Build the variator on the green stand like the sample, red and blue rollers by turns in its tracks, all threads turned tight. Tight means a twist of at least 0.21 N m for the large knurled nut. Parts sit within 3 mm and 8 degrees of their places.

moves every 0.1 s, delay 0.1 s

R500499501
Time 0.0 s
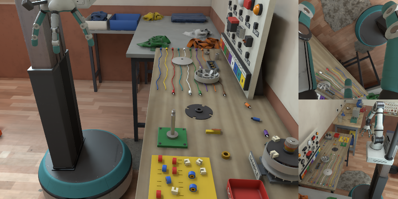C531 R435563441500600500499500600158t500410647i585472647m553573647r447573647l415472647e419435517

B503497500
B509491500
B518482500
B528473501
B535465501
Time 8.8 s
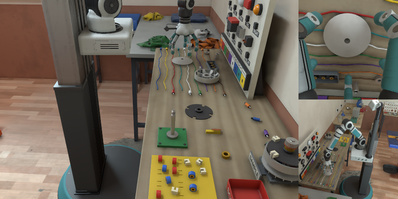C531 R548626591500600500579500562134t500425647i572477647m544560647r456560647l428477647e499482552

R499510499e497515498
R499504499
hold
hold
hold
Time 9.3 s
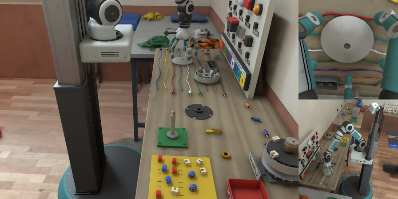C531 R548630591500600500579500562134t500425647i572477647m544560647r456560647l428477647e498488551

hold
R500510498t500503500
R501521497i497501500m499498500r501498500l503501500
R501523497500499499500t500505500i496501500m497496500r503496500l504501500
R500518498t500501500i500500499m500500499r500500499l500500499
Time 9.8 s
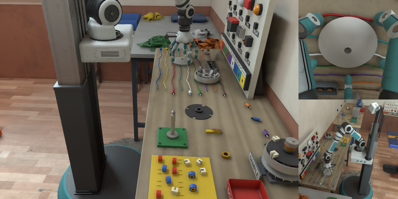C531 R549637590500600500579500562131t500427647i571477647m543560647r457560647l429477647e501491552

R498510498t500499500i501500500m500500499r500500499l499500500
R498504499t500504501i493502501m496494501r504494501l507502501
Rt500499500i499500500m500500501r500500501l501500500
Rt500500499i498500500m499499500r501499500
Rt500502500i496501500m498497500r502497500l504501500
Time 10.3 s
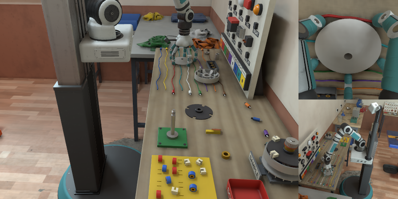C531 R549640590500600500578499562125t500429647i569478647m541557647r459557647l431478647e503493554

Rt500504500i495502500
Rt500504500m497496500r503497500l505502500
Rt500503500i494502500r503496500l505502500
Rt500498500i494502500m497496500l505502500
R499502498m497496500r503496500l506502500
Ri494502501m497495500r503496500l506502500
Ri493502501m497495500r503496500l506502500
Ri498501501m499499501r503496501l506502501
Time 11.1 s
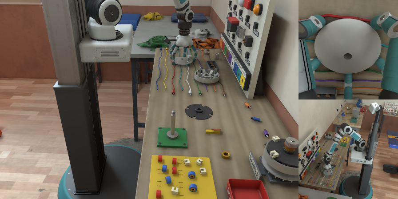C531 R549640590501600500578499562117t500429647i565479646m538553646r462552646l437480646e503493554

Rt500504500i495502501m497496500r503497500
Rt500510500i487505501m492490500r507490500l512504501
Rt500515500i479507500m487483499r512484499l520507499
Rt500515500i476508499m486481498r513482498l522507498
Rm487482498
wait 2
R498490496
R498478490
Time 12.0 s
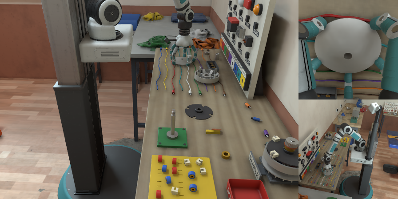C531 R549640590500600500578500562113t500433647i563479646m537551646r464550647l439480646e503493554

R499473475
R499476459
R498483449
R498488444
R498489442
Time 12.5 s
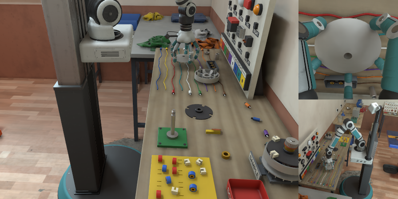C531 R549629571501600500578499562113t500433647i563479646m537551646r464550647l439480646e498484542

R498489442
R498490442
R498490442
R498490442
R497489442
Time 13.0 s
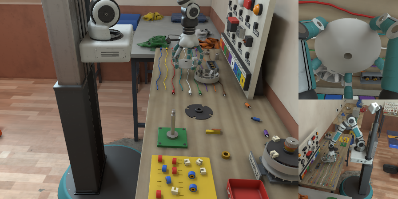C531 R548624539501600501578499562113t500433647i563479646m537551646r464550647l439480646e492477526

R496489442
R495490441
R494490441
R492489442
R490489442
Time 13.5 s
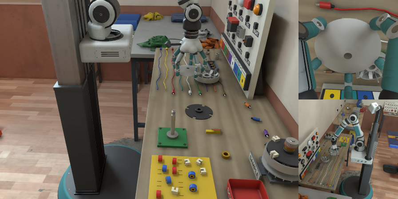C531 R545619507501600501578499562113t500433647i563480646m537551646r464550647l439480646e486474514

R489490442
R489490443
R488489443
R486489443
R485489443
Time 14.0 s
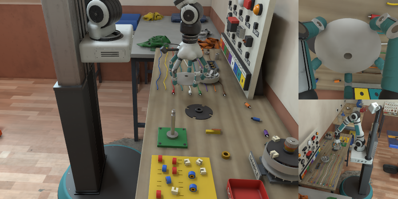C531 R539614476501600501578499562113t500433647i563480646m537551646r464550647l439480646e480473505

R484490444
R484490444
R483489444
R483489444
R484490443
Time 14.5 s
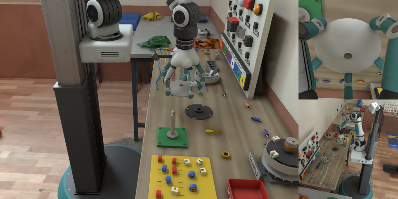C531 R530609446501600501578499562113t500433647i563480646m537551646r464550647l439480646e478474496

R484490444
R485491450
R487495458i478506498m488482498l521508498
R492504472
R496512486
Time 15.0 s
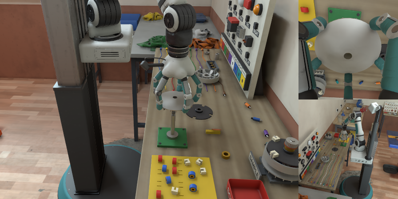C531 R522606419501600500578499562113t500433647i563479646m537551646r464550647l439480646e477477484

R499509496
hold
hold
hold
hold
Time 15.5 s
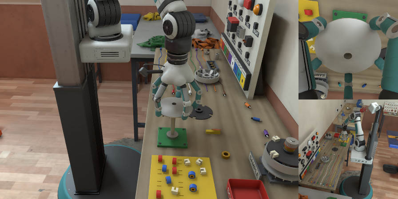C531 R522609417501600500578500562113t500433647i563479646m538551646r464550647l439480646e479479481

hold
hold
R500499502
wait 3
R499498501500501500500
R499500501i479507499
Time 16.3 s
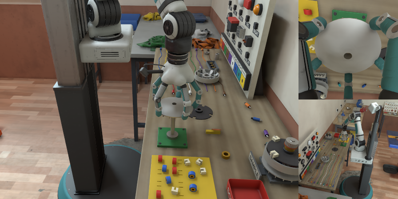C531 R522609417501600500578500562113t500433647i563479646m538551646r464550647l439480646e479479481

R499505500
R499512500
R499521500
R499530501
R499535501
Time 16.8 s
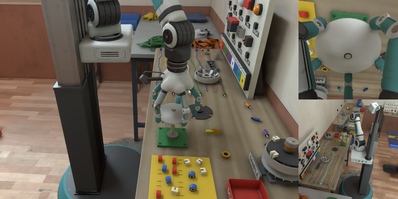C531 R522617417500600500579500562113t500433647i563479646m538551646r464550647l439480646e481482478

R500535501
R499530501
R499524501t500511500i484506499m490486499r509487499l516505499
R499513501t500504500i495502500m497495500r503496500l505502500
R499504501t500499500i501500500m500501500r500501500l499500500
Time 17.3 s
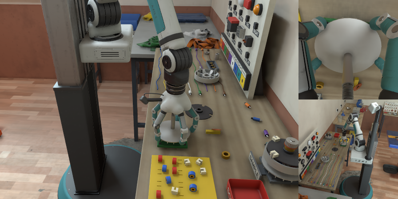C531 R522634417500600500579500562113t500432647i564479646m538551646r464551647l439480646e487490468

hold
Rt500499500m501500500r500501500
Rt500499500i501500500m501500500r499500500l499500500
Rt500497500i503499500m502502500r498502500l497499500
Rt500496500i505498500m504506500r495506500l494498500
Rt500498500m503505500l495498500
Ri501500500l498499500
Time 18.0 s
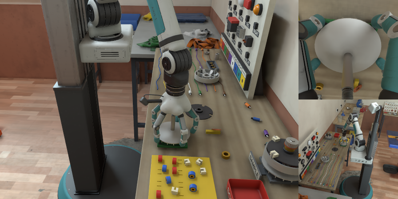C531 R522635417501600500579500562122t500428647i568478646m541555647r461554647l434479646e487490468

R500493500t500508500i495502500m497496500r503496500l505501500
R500479500t500511500i492503500m494493500r506492500l509503500
R500463502t500513500i490503500m493490500r507490500l511503500
R501450506t500508500i489503500m493490500r506491500l511504500
R505448515500500499500i489504500m493490500r506491500l511504500
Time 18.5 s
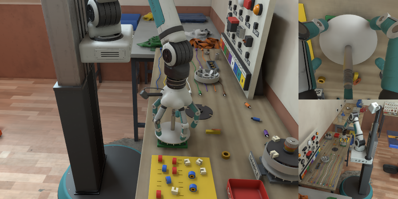C531 R522626417501600500579500562109t500438647i562480646m537551647r463551647l440480646e485486472

R512456530500499499500t500503500i489504500m493491500r507491500l511504500
R517470543500497498500t500504500i489504500m493491500r507490500l511504500
R521486551500496498500t500507500i489504500m493491500r507490500l511503500
R522498555499496497500t500509500i489503500m493490500r507490500l511503500
R523504555499495496500t500510500i489503500m493490500r507490500l511503500
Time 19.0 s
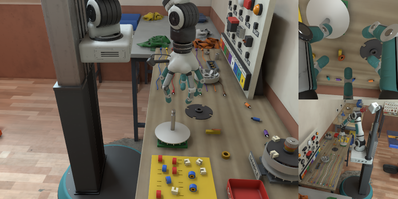C531 R530607435503600499577498564082t500446647i546485646m527538647r473537647l456486647e477475491

R523505555499494496500t500511500i489503500m493490500r507491500l511504500
R523506556499494495500t500511500i489504500m493490500r507491500l511504500
R523505556499494495500t500511500i489504500m496494500r503495500l511504500
R523505555499494495500t500511500i494502500m497496500r503495500l505501500
R523505555498494495500t500511500i495501500m498497500r503496500l504501500
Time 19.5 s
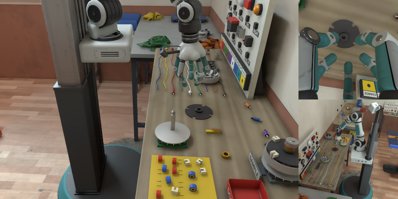C531 R543609466511599496569495572049t500462647i530490647m517524647r482524647l472491647e477472503

R523506555498494496500t500506500i496501500
R523506555498494496500i499500500m499499500r501499500l501500500
R523506555499494495500t500504498i494502497m496494497r504495497l507502497
R523505556499495495500t500502500i499501500m499499500r500500499l501500500
R524505555498495496500t500503499i497501499m498498499r502497499l503501499
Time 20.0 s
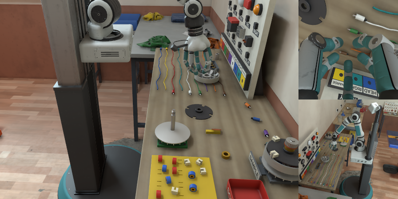C531 R556612496519598493560494580036t500473647i525492646m515520646r485520646l476492646e480472512

R524506555498494496500t500505498i494502498m497495498r504495498l505502498
R524506555498494496500t500500501i501500501m501502501r499501501l498500501
R523505555498494496500t500499501r498503501
R523505555498494495500
R523505555498494495500t500499500
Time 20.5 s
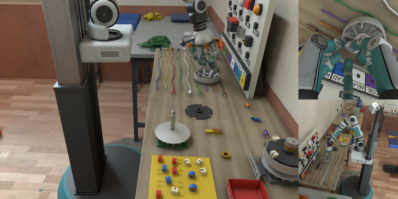C531 R569615527527596490551495586031t500475646i522493646m514519646r487518646l478493646e490476522

R522505555497494496500
R522505554497494496500
R522505554497495496500
R522504554497495496500
R523504554498495496500
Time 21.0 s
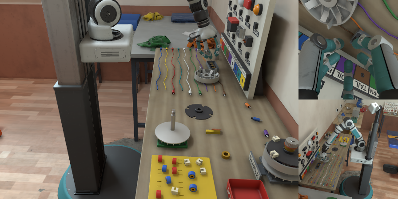C531 R582619558535593487542497591035t500475647i524493647m515521647r485520646l476493647e500483537

R523504554498495497500
R522504554498496497500
R521505552499497498500
R520505549500498498500
R516508539500499499500
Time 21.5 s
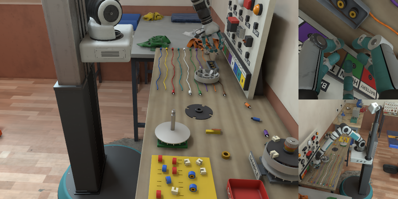C531 R595622588540590486534500594035t500475647i524493647m515521647r485520646l476493647e508496553

R509514522
R504514509
R501507502
hold
hold
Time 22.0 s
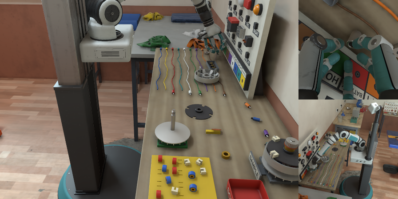C531 R601628600541590485534500594035t500475647i524493647m515521647r485520646l476493647e512506561

hold
hold
hold
R499498497
hold
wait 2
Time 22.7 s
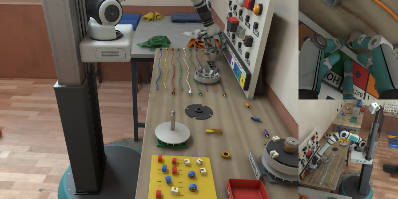C531 R601628600541590486534499594035t500475647i524493647m515521647r485520646l476493647e512506560

R499508499
R499516500
R499518500
R499514500500499499500t500502500i498500500m499498500r501499500l502500500
R499508499t500505500i495501500m497495500r503497500l505501500
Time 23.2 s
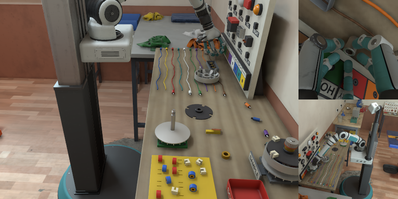C531 R601633600541590486534500594035t500475647i524493647m515521647r485520646l476493647e514509562

R499503499
Rt500505500i495502500m497495500r502496500l505502500
Rt500505500i495502500m496495500r502496500l505502500
Rt500505500i500500499m496495499r502496500l501500499
Rt500500499m499499499r501498500
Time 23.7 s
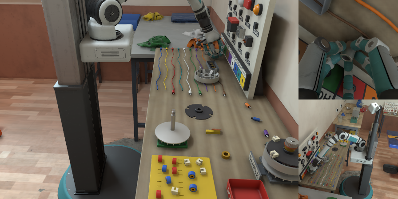C531 R601636600542590486533499594023t500481647i519494647m511516647r488517647l480494648e515511563

Rt500504498i493502497m496494496r504495497l509503496
Rt500508495i487504494m493489493r507491494l515505493
Rt500512494i483505492m490486491r509488492l518506491
Ri485505492l516506491
R499496498t500510495l515505492
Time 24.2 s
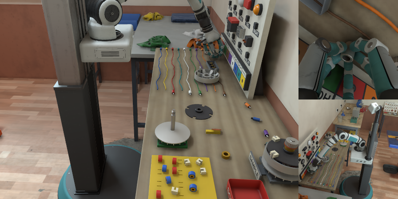C531 R601636600542590486533499594019t500482646i517495646m510514647r490515646l482494647e515511563

R498484497
R497471494500501500500
R491463480
R484463465500501501500
R479474453501502501500
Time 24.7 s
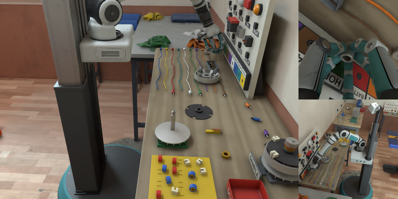C531 R599626596542590486533500594019t500483646i517495646m510514647r490515646l482495647e511503558

R476486446501503501500
R476492444501504502500
R476493444501504503500
R475493443501505503500
R474492443501505502500
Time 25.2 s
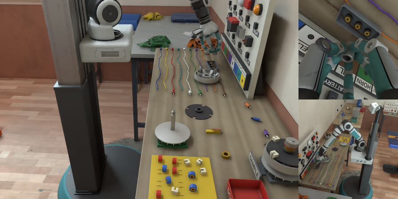C531 R587617568538591486539498592019t500483646i517495646m510514647r490515646l482495647e501486542

R475492444502505502500
R475493444502505502500i485504491r507488492
R475493443501505503500
R475493443501505503500
R476492444501505502500
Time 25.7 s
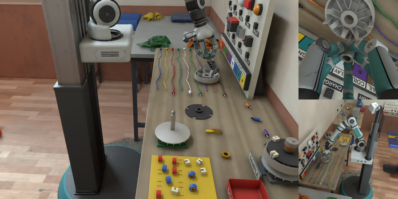C531 R573614537533593486547497588019t500483646i517495646m510514647r490514646l482494647e490476527

R476492444500505502500
R475493443500505502500
R475493443501505503500
R475492443501505503500
R476492443500506502500
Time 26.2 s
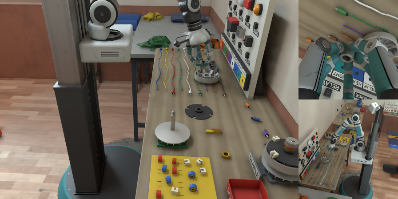C531 R560610506528595485555497583019t500483646i517495646m510514647r490514646l482494647e478471516

R476493444500506502500
R476493444501505503500
R476492443500505503500
R476492443500505502500
R476493443500505502500
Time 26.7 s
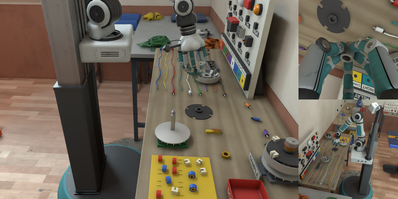C531 R546607475522596485563498577019t500483646i517495646m510514647r490514646l482494647e470470510

R476493443500505503500i484504491r506489493l514505493
R476493443500505503500
R476493443500505502500
R476493443500504502500
R476493444499503502500
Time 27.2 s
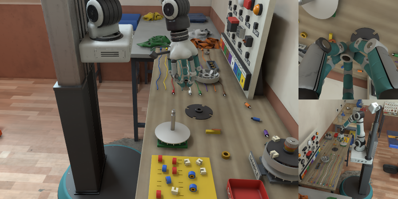C531 R532603444517597485570499571019t500483646i516495646m510514647r489514646l482494647e469470503

R478494447499502501500
R481497454
R487505469499501501500
R494513485
R498510495
